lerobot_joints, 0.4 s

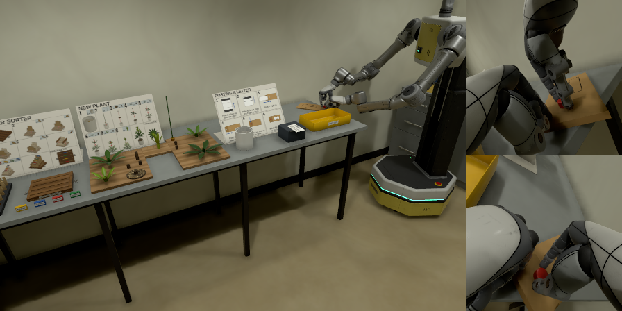R joints 37 14 -44 82 9 -71 52, 705 -54 795, -1 4 -100, 100 4 -1, 10, tips 16 33 135, 16 69 136, 7 48 70, -11 45 63. L joints 36 24 -69 73 -42 -31 113, 699 -15 781, 46 -35 -82, -83 16 -53, 0, tips 23 -48 87, 18 -54 135, 7 -47 80, -11 -43 71. Torso joints 761. Base. Camera 1269 2046 1530, 5 -88 -47, -100 -3 -5
{"right_j1.pos": 36.7, "right_j2.pos": 14.4, "right_j3.pos": -44.4, "right_j4.pos": 81.7, "right_j5.pos": 9.3, "right_j6.pos": -71.0, "right_j7.pos": 52.2, "right_grip.pos": 10, "right_thumb_x.pos": 15.5, "right_thumb_y.pos": 32.5, "right_thumb_z.pos": 134.8, "right_index_x.pos": 16.4, "right_index_y.pos": 69.4, "right_index_z.pos": 136.3, "right_middle_x.pos": 7.3, "right_middle_y.pos": 48.3, "right_middle_z.pos": 70.0, "right_ring_x.pos": -10.8, "right_ring_y.pos": 45.2, "right_ring_z.pos": 62.7, "left_j1.pos": 36.4, "left_j2.pos": 24.2, "left_j3.pos": -69.2, "left_j4.pos": 73.1, "left_j5.pos": -42.2, "left_j6.pos": -31.5, "left_j7.pos": 112.9, "left_grip.pos": 0, "left_thumb_x.pos": 22.5, "left_thumb_y.pos": -47.7, "left_thumb_z.pos": 86.6, "left_index_x.pos": 18.1, "left_index_y.pos": -54.3, "left_index_z.pos": 135.3, "left_middle_x.pos": 6.5, "left_middle_y.pos": -46.8, "left_middle_z.pos": 80.1, "left_ring_x.pos": -10.8, "left_ring_y.pos": -43.2, "left_ring_z.pos": 71.0, "t1.pos": 760.7, "forward.pos": 0.0, "left.pos": 0.0, "turn_left.pos": 0.0}

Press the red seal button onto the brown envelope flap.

{"right_j1.pos": 35.7, "right_j2.pos": 15.2, "right_j3.pos": -43.9, "right_j4.pos": 86.1, "right_j5.pos": 9.1, "right_j6.pos": -74.2, "right_j7.pos": 52.1, "right_grip.pos": 19, "right_thumb_x.pos": 14.5, "right_thumb_y.pos": 25.4, "right_thumb_z.pos": 133.8, "right_index_x.pos": 16.4, "right_index_y.pos": 76.8, "right_index_z.pos": 135.4, "right_middle_x.pos": 7.3, "right_middle_y.pos": 45.3, "right_middle_z.pos": 75.0, "right_ring_x.pos": -10.9, "right_ring_y.pos": 44.2, "right_ring_z.pos": 68.7, "left_j1.pos": 36.4, "left_j2.pos": 24.2, "left_j3.pos": -69.2, "left_j4.pos": 73.1, "left_j5.pos": -42.2, "left_j6.pos": -31.5, "left_j7.pos": 112.9, "left_grip.pos": 0, "left_thumb_x.pos": 23.0, "left_thumb_y.pos": -48.0, "left_thumb_z.pos": 87.3, "left_index_x.pos": 17.4, "left_index_y.pos": -57.5, "left_index_z.pos": 136.0, "left_middle_x.pos": 6.3, "left_middle_y.pos": -46.3, "left_middle_z.pos": 80.9, "left_ring_x.pos": -10.8, "left_ring_y.pos": -43.2, "left_ring_z.pos": 70.9, "t1.pos": 760.6, "forward.pos": -0.1, "left.pos": 0.0, "turn_left.pos": 0.0}
